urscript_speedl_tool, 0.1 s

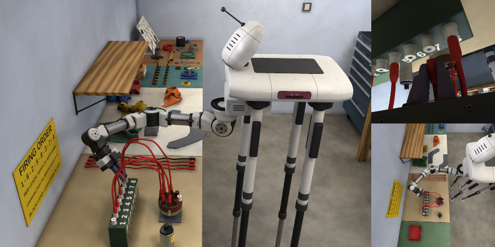R -278 1034 1368, 60 76 -26, 38 1 92, 12. Base. Camera 1202, 0 49 87, 100 0 0

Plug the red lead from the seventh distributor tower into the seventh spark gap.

speedl(in_tool([0.010, -0.001, 0.023, -0.03, 0.02, 0.02]), a=5)
rq_move(254)
set_base([0.000, 0.000, 0.00])
